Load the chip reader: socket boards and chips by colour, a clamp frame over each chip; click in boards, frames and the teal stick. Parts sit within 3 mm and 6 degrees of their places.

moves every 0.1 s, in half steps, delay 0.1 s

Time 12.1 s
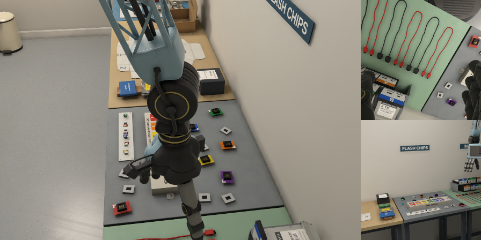C538 R500646367500600500451500587152t500408676i530590678m500590678r470590678e450473373

hold
Ri500503499r500503499
Ri500513494r500513494
Ri500520490r500520490
Ri500528483r500528483
Ri500522485r500522485
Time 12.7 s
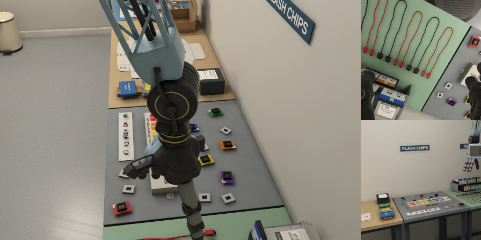C538 R500646367500600500451500587152t500408676i530606671m500590678r470606671e450473373

Ri500512491r500512491
Ri500506495r500506495
Ri500503497r500503497
hold
R494488506500496500500t500504500m500497500
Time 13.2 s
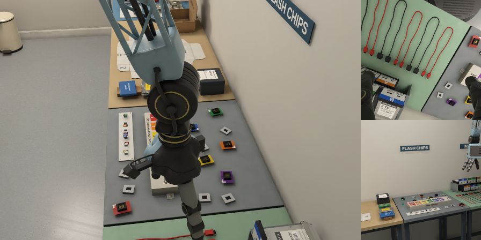C538 R500646367500600500451500587152t500407676i530623659m500590678r470623659e450473373

R485468517500490500500t500507500m500493500
R466448538500478500500t500510500m500490500
R445436561500464500500t500510499m500490499
R433434575500454500500t500510499m500490499
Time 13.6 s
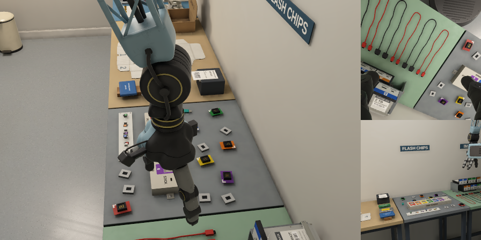C538 R495639372500600500441500581142t500416676i530621660m500581679r470621660e445468375

R430438581500450500500t500508500m500490500
R428442581500450502500t500507500m500490500
R426444581500448502500t500506500m500489500
R426446583500448502500t500507500m500489500
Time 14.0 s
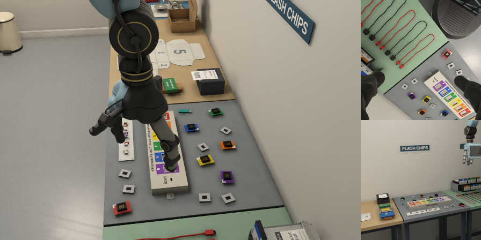C538 R479625391501600499414501551117t500427676i530621660m500567678r470621660e425453382

R426450585502448502500t500507500m500489500
R428454581502450502500t500508500m500489500
R431456575502454502500t500508500m500488500
R443464563500462502500t500509499m500488497e439476525
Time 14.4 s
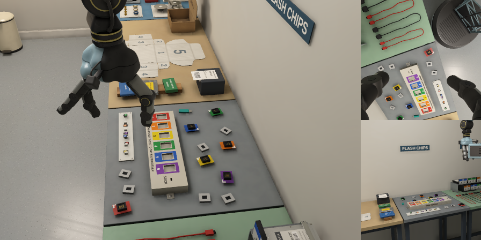C538 R464615408501600500402501518095t500434676i530621660m500553678r470621660e409446388

R458474548500470502500t500509500m500488492e455484520
R475486531502482502500t500509500m500489488
Rt500509500m500490485
Rt500509500m500491490
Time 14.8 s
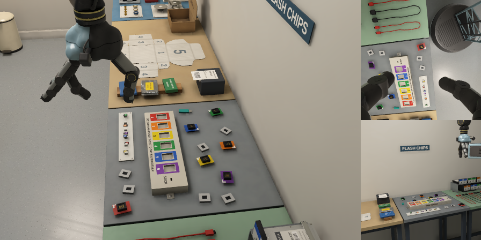C538 R458611415501600499400501503073t500443676i530621660m500539668r470621660e402443391

Rt500510496m500496494
Rt500510491m500497499
R500500500500500500500t500511486
Rt500510485
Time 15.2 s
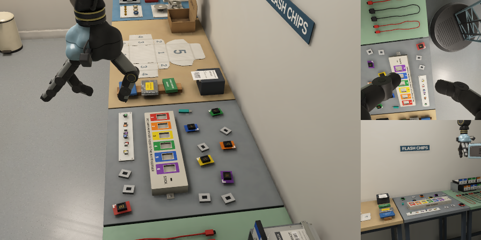C538 R458611415500600500400500503051t500457668i530621660m500532660r470621660e402443390

R500500500t500509491m500499500
Rt500505501i500502498m500491497r500502498
Rt500495505i500504497m500500499r500504497
Rt500498499m500501500
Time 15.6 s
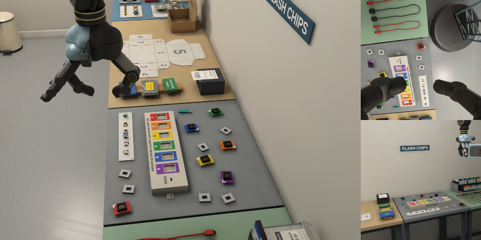C538 R458611415500600500400500503039t500464662i530621660m500527659r470621660e402443390

Rt500502496
R500502500t500504497i500501499m500495499r500501499
R500508500t500511496i500495504m500482492r500495504e502508500
R500518500t500500499i500501499m500502501r500501499e500518500
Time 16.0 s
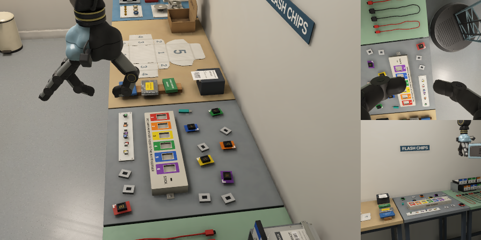C538 R458612415500600500400500504034t500467658i530623658m500524658r470623658e402444390

R500526500t500501499m500506502e498526500
R500532500t500497500m500511504e498532500
R500538500t500499500i500501499r500501499e498538500
R500546500e502544500
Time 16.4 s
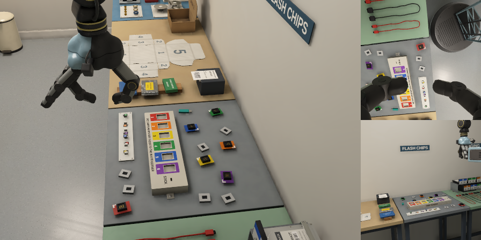C538 R458618415500600500400500504039t500467658i530625657m500530660r470625657e403450390

R500552500e508548500
R500552500e510548500
R500548500e506546500
R500544500e500544500
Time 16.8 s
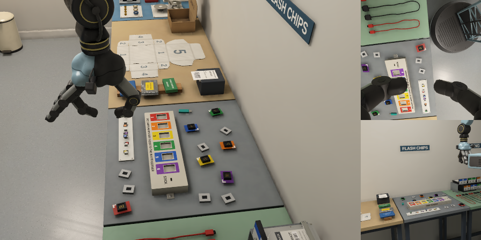C538 R458628415500600500400500504040t500467658i530624657m500530660r470624657e404458390

R500542500e498544502
R500542500e498544502
R500544500e500544500
R500546500e502544500
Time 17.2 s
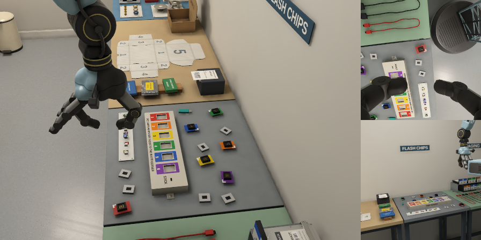C538 R458637415500600500400500503040t500467658i530624657m500530660r470624657e404467390

R500542500e500544500
R500540500e496542500
R500542500e498544500
R500542500e498544500
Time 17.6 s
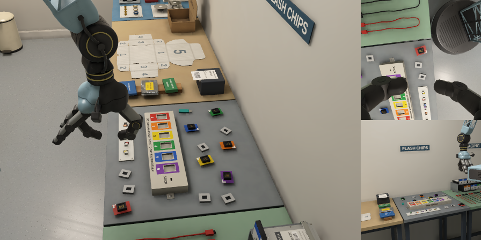C538 R458647415500600500400500504040t500467658i530624657m500530660r470624657e404478390

R500546500e502544500
R500544500e500544500
R498546500e502544500
R500542500e500542500
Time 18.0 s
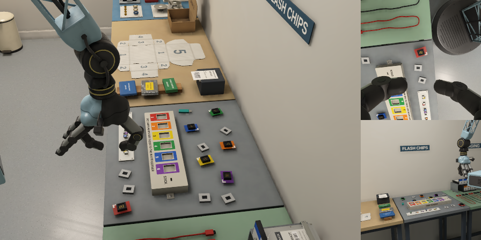C538 R458656415500600500400500504040t500467658i530624657m500530660r470624657e404488390

R500542500e500542500
R500540500e496542500
R500542500e498544500
R500542500e498542500
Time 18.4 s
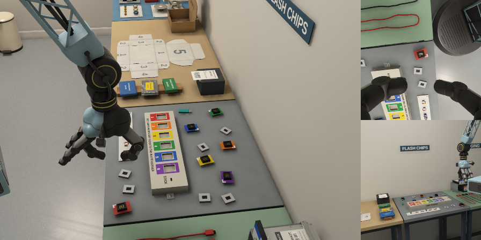C538 R458664415500600500400500504040t500467658i530624657m500530660r470624657e404494390

R500544500e500544500
R500544500e500544500
R500542500e500544500
R500542500e498542500
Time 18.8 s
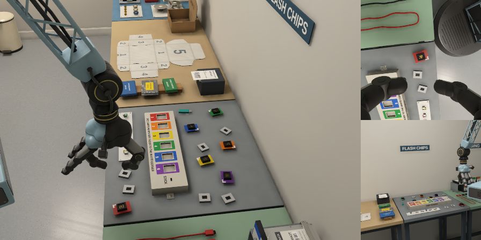C538 R458673415500600500400500503040t500467658i530624657m500530660r470624657e404503390

R500544500e500544500
R500544500e500544500
R500542500e498542500
R500542500e498542500
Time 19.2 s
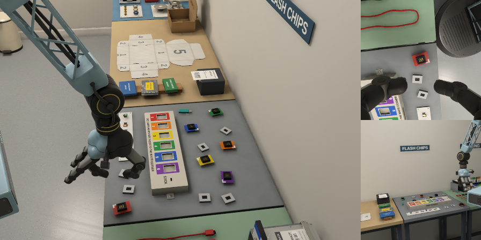C538 R458683415500600500400500504040t500467658i530624657m500530660r470624657e404515390

R498544500e500544500
R500544500e500544500
R500538500e494542500
R500532500e486540501
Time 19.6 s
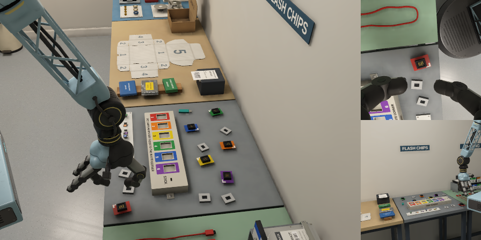C538 R458692415500600500400500503040t500467658i530624657m500530660r470624657e404524390

R500524500e488532501
R500518500e496520500
Re502508500
hold
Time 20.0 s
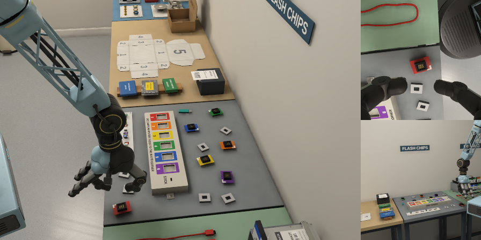C538 R458696415500600500400500503040t500467658i530624657m500530660r470624657e402528390

hold
R498516502500488500500t500504500m500498500
R498532504500474500500
R500550506500462500500t500509497i500496504m500488495r500496504
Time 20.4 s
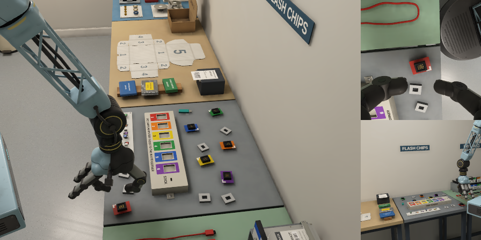C538 R458698415500600500400500498038t500468657i530624657m500530660r470624657e403528390

R500556506500456500500t500501500i500501500m500498500r500501500
R498552504500464500500t500504499i500498502m500493498r500498502e563528485
R498540502500478500500t500498502i500501499m500504503r500501499
R498522500t500498501
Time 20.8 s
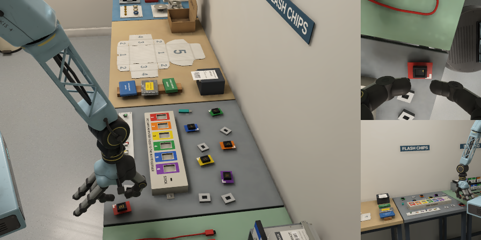C538 R458708416500600500404500472027t500473657i530623659m500523658r470623659e416534389

hold
Ri500503497r500503497
hold
R502502500
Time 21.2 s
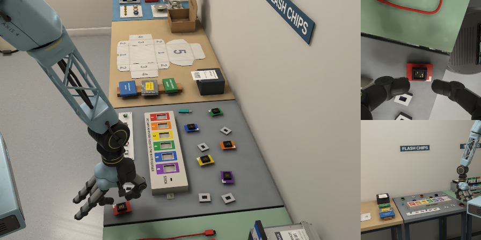C538 R457710416500600500405500470033t500471658i530623659m500527660r470623659e419535388

R502514502
R502526502
R500534502
R500532500t500502500i500502498m500498500r500502498
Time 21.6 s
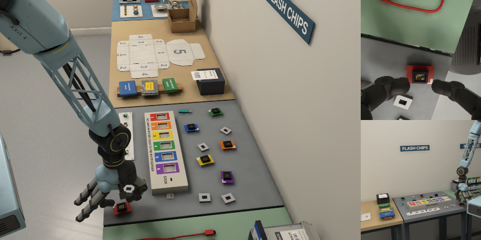C538 R458714416500600500405500470033t500471658i530622659m500527660r470622659e422537389

R500522500t500506500m500495500
R500510500
R500502500i500503497m500495500r500503497
Rm500495500
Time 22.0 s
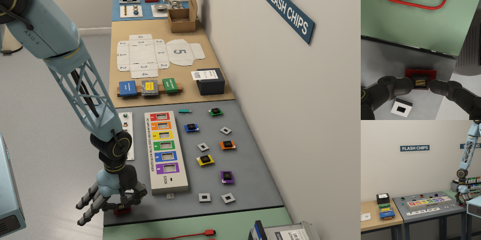C538 R458717416500600500405500470024t500476658i530621660m500523660r470621660e427539392

R500502500t500502500m500495500
Rt500499500i500503497m500498499r500503497
Rt500500499i500500499m500496497r500500499
Ri500497502r500497502
Rt500503499i500497503m500495498r500497503
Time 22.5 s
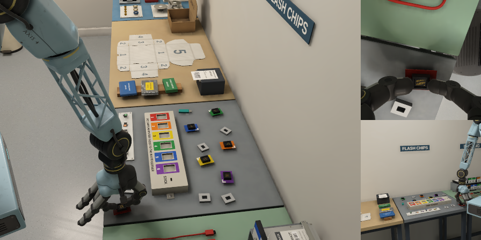C538 R458718416500600500405500470022t500475658i530618662m500521660r470618662e428539392

Ri500498501m500496499r500498501
R500488504
R503468514t500503499i500499501r500499501
R510456542i500494504r500494504
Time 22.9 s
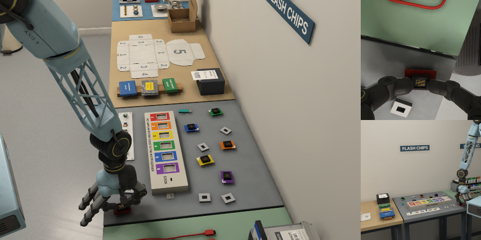C538 R458716417500600500405500470022t500475658i530614665m500521660r470614665e425538391

R520458583500502500500
R529470615500504500500i500499500m500495498r500499500
R532480627500506500500
R530486625502506500500
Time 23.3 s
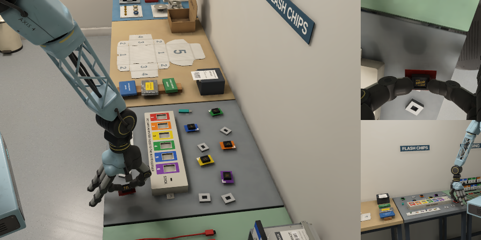C538 R462708435500600499404500472022t500475658i530606672m500521660r470606672e424538399

R530490625502506500500
R530492627
R530492627500504500500
R530494627502506500500
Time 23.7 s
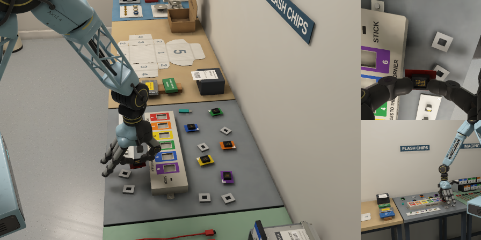C538 R468706458500600500403500475022t500475658i530607671m500521660r470607671e429541407

R530496625502506500500e527532567
R532498625502506498500
R530498627500504498500
R532498625500504498500
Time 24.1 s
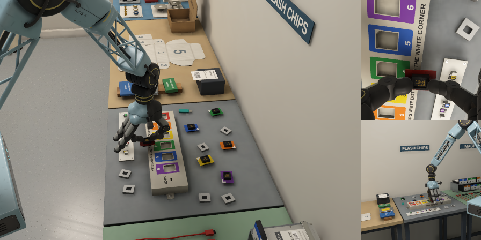C538 R475705487500600500402500480022t500475658i530607671m500521660r470607671e436550425

R532500625502506500500
R530502621502506500500
R527504613502504498500
R522506595502504498500
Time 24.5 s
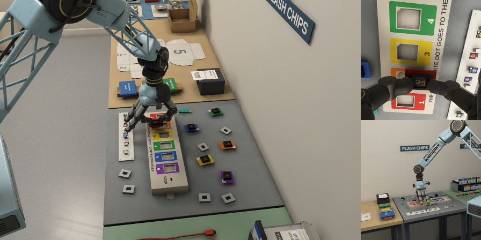C538 R481705510499600499401499483022t500475658i530607671m500521660r470607671e441558435

R517506571
R512506542
R505502518
hold
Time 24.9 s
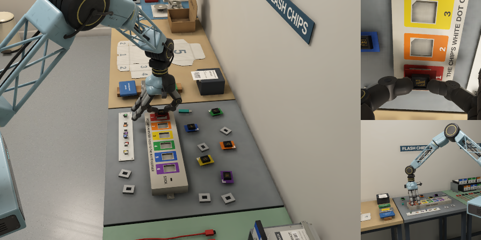C538 R485707525500600499401500485022t500475658i530607671m500521660r470607671e444566445

hold
R500500498
hold
hold
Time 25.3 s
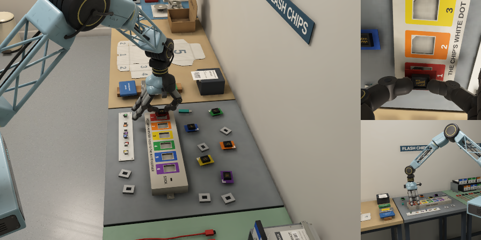C538 R485707526500600500401500485022t500475658i530607671m500521660r470607671e444566445

R500508498500500502500
R498514498498500504500t500502499i500505496m500497499r500505496
R500516498t500501500i500502499m500499500r500502499
R500510500t500499500i500501500m500501500r500501500
hold
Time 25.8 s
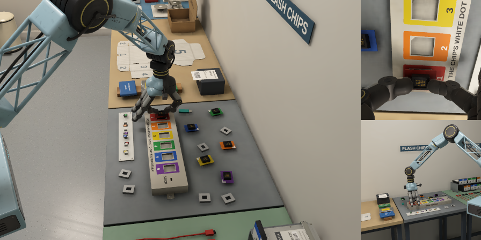C538 R485709526498600499401498485022t500475658i530607671m500521661r470607671e445568445

R500502500t500498500m500502500
Rt500497500i500506496m500504500r500506496
Rt500494500i500511492m500507500r500511492
Rt500495500i500511492r500511492
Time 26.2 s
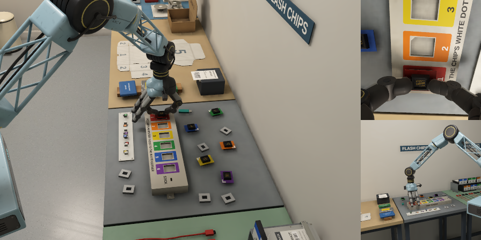C538 R484710526498600499401498485027t500473658i530611668m500524661r470611668e445568446

R500502500500502498500i500510492r500510492
R498508500i500505495r500505495
R498516500502502498500i500505495r500505495
R500520500
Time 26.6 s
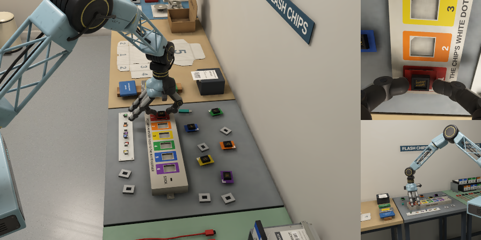C538 R484711526499600499401499486036t500469658i530621661m500528661r470621661e445568446

R500520498i500504497r500504497
R500524500
R500526500t500500501
R500522500
